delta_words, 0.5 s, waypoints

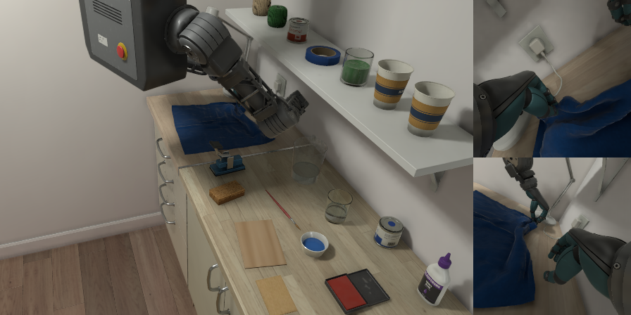R 211 891 1554, -15 97 21, -10 -23 97, 30, tips 15 24 124, 21 69 125, 4 70 125, -12 70 122. L 75 925 1763, 11 99 7, -90 13 -42, 0, tips 14 -38 126, 21 -50 125, 4 -48 126, -13 -47 122. Base. Camera 958, 3 57 82, 100 -6 0

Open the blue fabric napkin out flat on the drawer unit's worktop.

R right 0 open 1t500500500i500500500m500501500r500500500 L left 21 down 20 near 7 tipnear 5 cw 2 tipleft 4t502490497i499505498m500504498r500500500
